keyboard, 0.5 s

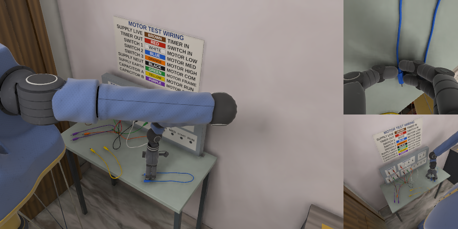R -81 1175 1002, -10 99 -10, 8 -9 -99, 5, tips 0 -17 158, 15 5 159, -15 16 160. Camera 1178, 2 61 79, 100 -3 0

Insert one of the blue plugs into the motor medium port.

> r26 x5 thumb 0 3 0 index 0 -2 0 middle 0 -2 0
